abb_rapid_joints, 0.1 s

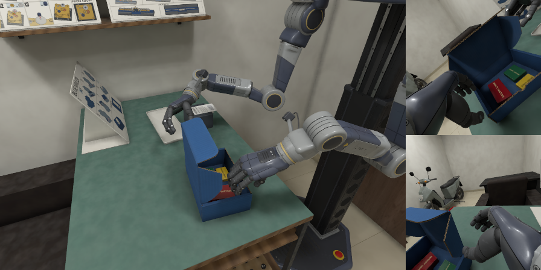R joints 3 20 21 82 56 -73 -14, 567 -159 958, 12 79 -60, 98 -1 18, 48, tips 15 15 125, 21 78 125, 4 78 125, -13 79 121, -28 80 110. L joints 22 4 -26 111 17 -69 -10, 473 118 924, 13 -15 -98, -94 29 -17, 49, tips 15 -15 124, 21 -79 125, 4 -79 125, -13 -79 121, -28 -81 109. Torso joints 644. Base. Camera 732 482 1387, -29 -77 -57, -93 37 -2
T_ROB_R: MoveAbsJ [2.7,20.2,21.5,81.8,55.6,-72.6,-13.8], vmax, fine, tool0;
T_ROB_R: g_MoveTo 48.2;
T_ROB_R: Set_thumb [14.8,14.8,124.7];
T_ROB_R: Set_index [20.8,77.8,125.4];
T_ROB_R: Set_middle [4.2,78.1,125.2];
T_ROB_R: Set_ring [-12.5,78.6,121.4];
T_ROB_R: Set_little [-27.8,80.3,109.7];
T_ROB_L: MoveAbsJ [22.4,3.7,-26.3,111.2,16.6,-69.4,-10.2], vmax, fine, tool0;
T_ROB_L: g_MoveTo 48.7;
T_ROB_L: Set_thumb [14.8,-15.0,124.5];
T_ROB_L: Set_index [20.8,-78.7,125.4];
T_ROB_L: Set_middle [4.2,-78.6,125.3];
T_ROB_L: Set_ring [-12.9,-79.4,121.4];
T_ROB_L: Set_little [-27.6,-80.8,109.1];
Set_torso [644.3];
Set_base [0.0,0.0,0.0];

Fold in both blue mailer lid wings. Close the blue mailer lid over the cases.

T_ROB_R: MoveAbsJ [2.9,19.2,20.4,85.6,54.3,-70.9,-20.5], vmax, fine, tool0;
T_ROB_R: g_MoveTo 47.7;
T_ROB_R: Set_thumb [14.9,14.8,124.7];
T_ROB_R: Set_index [20.8,78.0,125.5];
T_ROB_R: Set_middle [4.2,77.7,125.2];
T_ROB_R: Set_ring [-12.5,78.7,121.3];
T_ROB_R: Set_little [-27.8,80.4,109.7];
T_ROB_L: MoveAbsJ [30.0,3.0,-19.5,108.6,34.9,-65.4,-30.0], vmax, fine, tool0;
T_ROB_L: g_MoveTo 49.1;
T_ROB_L: Set_thumb [14.6,-15.0,124.5];
T_ROB_L: Set_index [20.9,-78.7,125.3];
T_ROB_L: Set_middle [4.3,-78.8,126.1];
T_ROB_L: Set_ring [-12.9,-79.2,121.4];
T_ROB_L: Set_little [-27.1,-80.9,109.1];
